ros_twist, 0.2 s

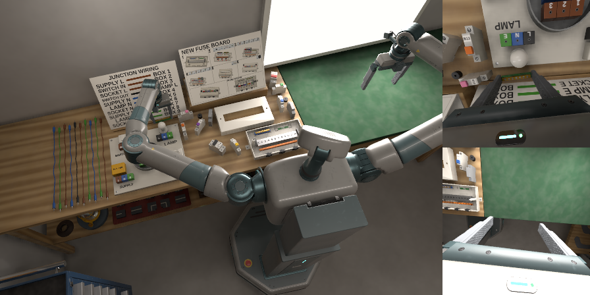R 416 -450 351, 0 0 -100, 0 -100 0, 128. L 640 522 55, 0 0 -100, -13 99 0, 83. Base. Camera -303 347 1408, 46 -6 -88, -19 -98 -3

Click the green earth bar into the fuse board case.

right_twist: {linear: {x: 0.000, y: 0.000, z: 0.000}, angular: {x: 0.00, y: 0.00, z: 0.00}}
right_gripper: {position: 0.128}
left_twist: {linear: {x: -0.011, y: -0.050, z: 0.202}, angular: {x: 0.00, y: 0.00, z: 0.00}}
left_gripper: {position: 0.074}
cmd_vel: {linear: {x: 0.000, y: 0.000}, angular: {z: 0.00}}
